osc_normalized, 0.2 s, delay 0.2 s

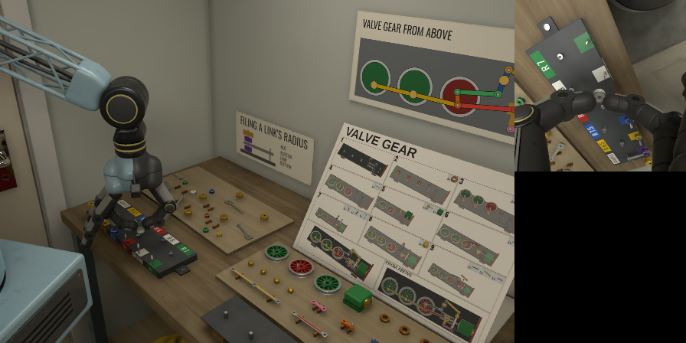R 528 19 73, 1 1 -100, -47 88 0, 7, tips 0 -17 158, 30 106 171, 0 13 160, -30 105 171. Base. Camera -212 -430 612, 87 23 -44, 26 -97 1

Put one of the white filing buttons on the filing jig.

[-0.002, -0.004, -0.021, 0.000, 0.000, 0.000, 1.00, 0.000, 0.000, 0.000, 0.000, 0.000, 0.000, 0.000, 0.000, 0.000, 0.000, 0.000, 0.000, 0.000, 0.000, 0.000]
